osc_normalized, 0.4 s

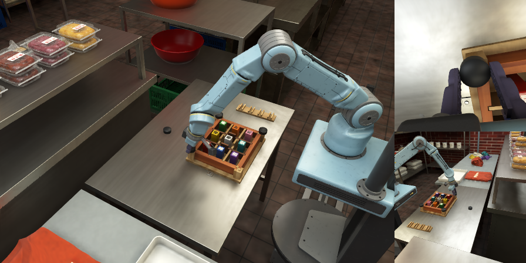R 574 282 75, 26 1 -97, 1 -100 0, 34. Camera 142 1046 938, 35 -67 -66, -88 -48 3

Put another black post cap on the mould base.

[-0.004, 0.001, -0.054, 0.000, 0.000, 0.000, 0.31]
